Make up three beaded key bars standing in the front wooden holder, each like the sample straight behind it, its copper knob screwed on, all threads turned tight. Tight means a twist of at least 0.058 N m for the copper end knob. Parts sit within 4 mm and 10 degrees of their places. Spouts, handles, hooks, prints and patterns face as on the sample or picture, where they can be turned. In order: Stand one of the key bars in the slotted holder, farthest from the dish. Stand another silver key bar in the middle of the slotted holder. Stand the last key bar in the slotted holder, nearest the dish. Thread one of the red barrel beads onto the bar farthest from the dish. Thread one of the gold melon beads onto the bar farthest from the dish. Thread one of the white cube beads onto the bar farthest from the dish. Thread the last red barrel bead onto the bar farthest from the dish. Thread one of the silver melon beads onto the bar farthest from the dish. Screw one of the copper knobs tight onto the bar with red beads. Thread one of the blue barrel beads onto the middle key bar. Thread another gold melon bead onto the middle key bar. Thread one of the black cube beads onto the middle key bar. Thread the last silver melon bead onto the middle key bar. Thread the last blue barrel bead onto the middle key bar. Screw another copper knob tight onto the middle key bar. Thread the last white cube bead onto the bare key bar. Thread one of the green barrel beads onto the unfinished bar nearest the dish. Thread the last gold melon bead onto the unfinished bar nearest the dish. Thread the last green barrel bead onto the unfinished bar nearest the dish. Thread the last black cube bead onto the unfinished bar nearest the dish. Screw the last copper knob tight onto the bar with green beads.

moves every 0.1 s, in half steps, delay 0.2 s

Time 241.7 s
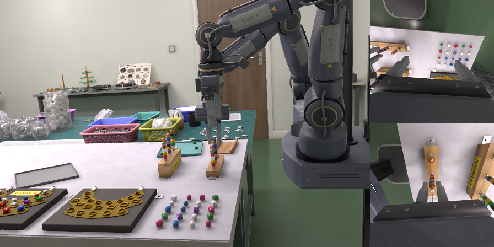C512 R518587575500600500400500502019e583488594 L517556518500600500481500402110e591474507

R502498501500388500500
R503498502498386499500
R502496501498388499500
R502496501500388500500
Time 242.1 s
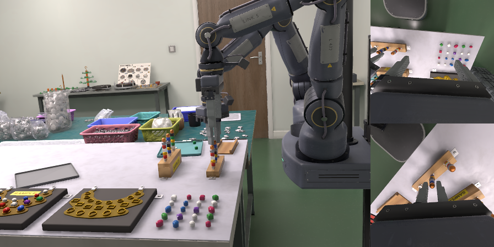C512 R518586575500600500432500427019e578486603 L517556518500600500481500402110e591474507

R502498501500388500500
R504498501500414500500
R503498502500456500500
hold
